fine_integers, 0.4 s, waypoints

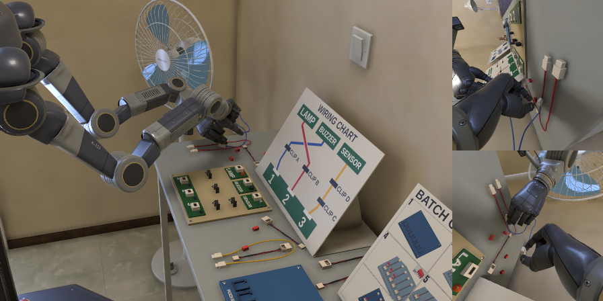R 667 82 114, 69 0 -73, 0 100 0, 4, tips 15 33 124, 16 59 126, 7 45 64, -10 42 58, -22 41 52. L 648 173 36, 77 -15 -62, 19 98 0, 0, tips 15 -37 125, 16 -56 125, 6 -44 75, -10 -40 66, -21 -39 59. Base. Camera 210 -1248 814, 26 84 -48, 96 -30 1
66739,8236,11412,39,23821,-48,361,1506,3295,12421,1601,5860,12602,673,4453,6427,-1002,4220,5764,-2191,4140,5240,64831,17299,3555,2178,22251,-1063,0,1511,-3747,12453,1604,-5601,12546,631,-4352,7462,-971,-4008,6622,-2135,-3897,5949,0,0,0

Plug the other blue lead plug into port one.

66719,8233,11419,39,23822,-47,0,1618,3954,12221,1705,5112,12382,666,4448,6374,-1063,4210,5713,-2127,4141,5174,65030,17847,2617,2147,22249,-1049,0,1523,-3737,12457,1646,-5547,12583,629,-4338,7487,-980,-4040,6638,-2116,-3898,6010,-1,-9,-2
